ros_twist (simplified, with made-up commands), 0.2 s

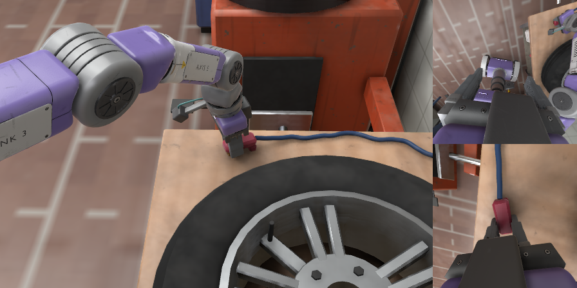R 632 -294 27, 15 -6 -99, -66 -75 -6, 29. L 429 -2 453, 0 0 -100, 0 -100 0, 94. Camera 30 -586 735, 60 33 -73, 46 -89 -3

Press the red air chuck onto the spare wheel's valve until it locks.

right_twist: {linear: {x: -0.005, y: 0.001, z: 0.055}, angular: {x: 0.00, y: 0.00, z: 0.00}}
right_gripper: {position: 0.000}
left_twist: {linear: {x: 0.000, y: 0.000, z: 0.000}, angular: {x: 0.00, y: 0.00, z: 0.00}}
left_gripper: {position: 0.094}
